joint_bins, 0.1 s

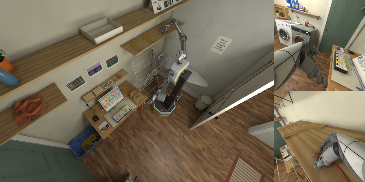R joints 96 74 -44 69 131 -91 26, 621 -303 1632, -31 60 -73, 89 46 0, 9, tips 17 32 122, 18 69 124, 7 47 80, -11 44 72. L joints -55 81 -40 138 -26 -102 -141, 118 581 1044, 59 47 -66, 59 -81 -4, 104, tips 9 10 133, 25 -112 135, 6 -113 135, -11 -113 131. Torso joints 920. Base. Camera -340 1313 2603, 38 -39 -84, -71 -70 0

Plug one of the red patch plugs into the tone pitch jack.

127 128 128 129 128 129 128 22 128 129 128 128 127 128 128 128 128 128 128 128 128 128 128 128 128 128 128 255 128 128 128 128 128 128 128 128 128 128 128 128 128 128 128 128
